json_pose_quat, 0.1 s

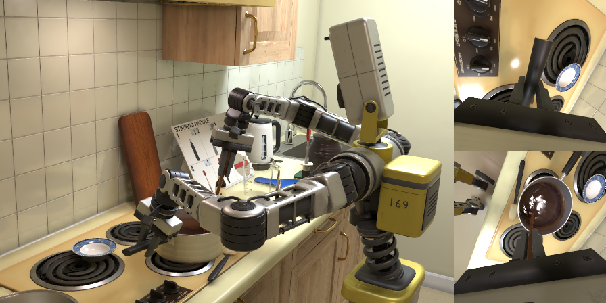R 412 130 242, 15 13 -98, 70 69 20, 9. L 465 402 93, 42 4 -91, 91 2 42, 23. Base. Camera -375 1341 673, 52 -81 -25, -83 -55 4
{"right": {"position": [0.412, 0.130, 0.242], "rotation": [0.045, 0.383, 0.918, 0.089], "gripper": 0.009}, "left": {"position": [0.465, 0.402, 0.093], "rotation": [0.138, 0.680, 0.701, 0.163], "gripper": 0.023}, "base": [0.000, 0.000, 0.000]}

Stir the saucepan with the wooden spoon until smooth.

{"right": {"position": [0.454, 0.130, 0.237], "rotation": [0.078, 0.386, 0.915, 0.091], "gripper": 0.000}, "left": {"position": [0.466, 0.402, 0.092], "rotation": [0.138, 0.680, 0.702, 0.163], "gripper": 0.017}}
